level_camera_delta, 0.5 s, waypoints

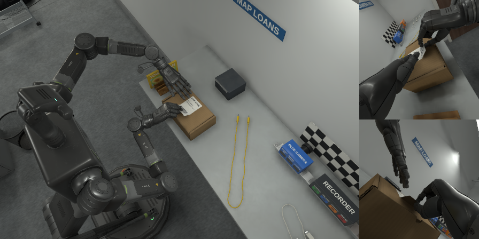R -111 1088 643, 82 54 18, 48 -83 29, 0, tips 16 42 122, 17 54 124, 6 45 62, -10 43 56, -22 41 51. L -148 1107 779, 8 99 -9, -70 12 70, 30, tips 56 -104 74, 27 -144 97, 4 -154 102, -18 -144 97, -40 -122 87. Base. Camera 1185, -9 87 48, 99 10 0

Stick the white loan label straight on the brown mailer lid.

R500500500500500500500t500505498i500495498m500500500r500500500l501499500 L515531482500500500499t500500500i500500500m500501501r500500500l500498498 B500500500
